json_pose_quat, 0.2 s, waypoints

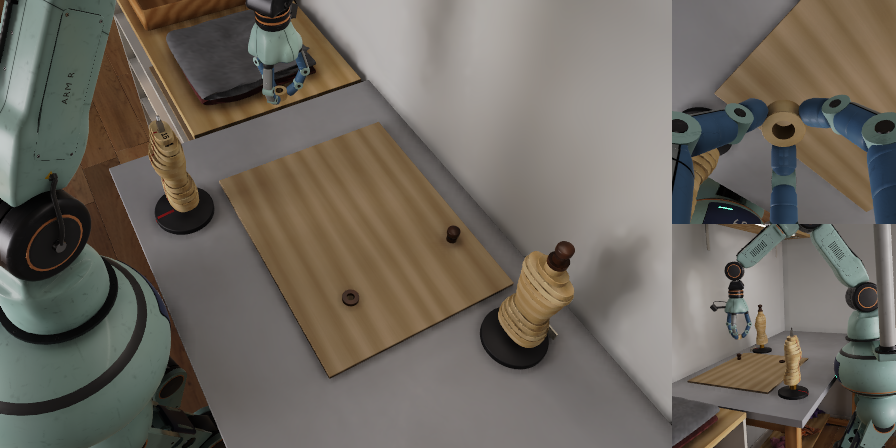R 488 107 225, 2 0 -100, 2 -100 0, 24, tips 0 -21 146, 18 10 146, -17 10 146. Base. Camera -44 -592 961, 43 43 -80, 73 -68 2
{"arm": {"position": [0.488, 0.107, 0.225], "rotation": [0.001, 1.000, 0.011, 0.009], "gripper": 0.024, "thumb": [0.000, -0.021, 0.146], "index": [0.018, 0.010, 0.146], "middle": [-0.017, 0.010, 0.146]}, "base": [0.000, 0.000, 0.000]}

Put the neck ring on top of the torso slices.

{"arm": {"position": [0.401, 0.126, 0.276], "rotation": [0.001, 1.000, -0.006, 0.006], "gripper": 0.010, "thumb": [0.000, -0.017, 0.145], "index": [0.012, 0.008, 0.144], "middle": [-0.012, 0.007, 0.144]}}
